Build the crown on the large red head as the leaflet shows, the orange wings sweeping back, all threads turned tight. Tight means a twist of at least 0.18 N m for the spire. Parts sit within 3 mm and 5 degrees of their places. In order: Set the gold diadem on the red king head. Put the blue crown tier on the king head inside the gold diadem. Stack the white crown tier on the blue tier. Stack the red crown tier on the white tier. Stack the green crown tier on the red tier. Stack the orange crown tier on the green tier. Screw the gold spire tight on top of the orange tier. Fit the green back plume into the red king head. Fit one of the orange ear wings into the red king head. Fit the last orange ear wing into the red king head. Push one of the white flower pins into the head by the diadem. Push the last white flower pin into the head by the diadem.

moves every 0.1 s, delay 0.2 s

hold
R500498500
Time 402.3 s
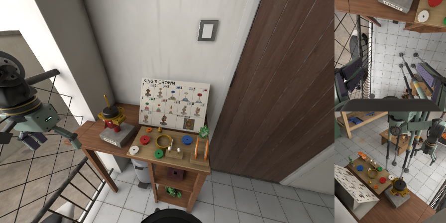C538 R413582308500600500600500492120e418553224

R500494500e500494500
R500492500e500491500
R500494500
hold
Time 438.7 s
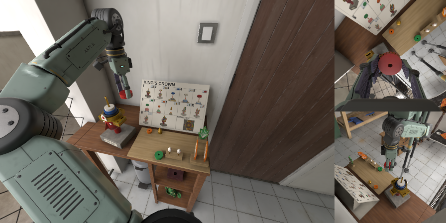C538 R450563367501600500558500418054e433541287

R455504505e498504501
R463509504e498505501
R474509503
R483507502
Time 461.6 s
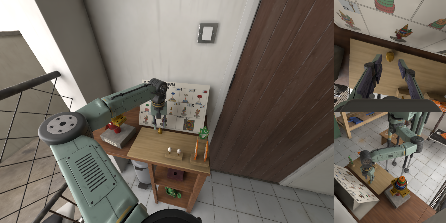C538 R489624375500600500600500505040e434562303

R500522500
R500524500
R500520500e500507502
R500514500
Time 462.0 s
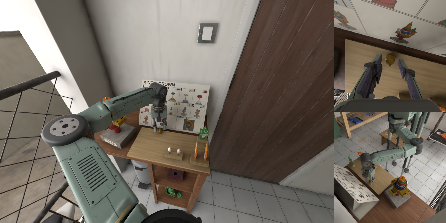C538 R489632375500600500600500504040e434567304

R500507500
hold
hold
R500499500500500501474
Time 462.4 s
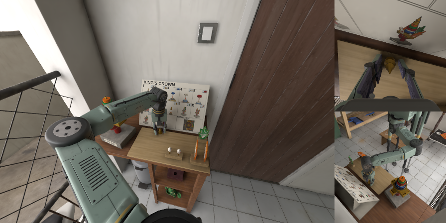C538 R489636375500600500600500504040e434568304

hold
R500500500
hold
hold
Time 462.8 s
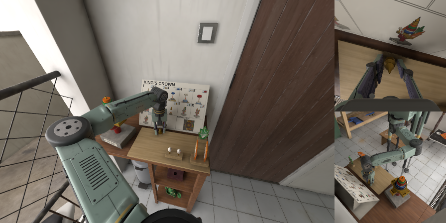C538 R489636375499600500600501504027e434567304

hold
hold
hold
hold
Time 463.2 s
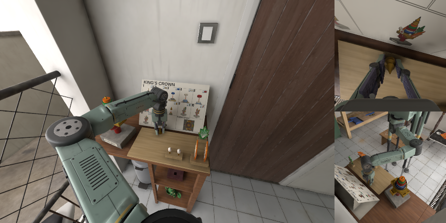C538 R489636375499600500600501504024e434567304

hold
R500494500
R500486500
R498475500
R496466500e500484495
R491457500500499500500e500478492
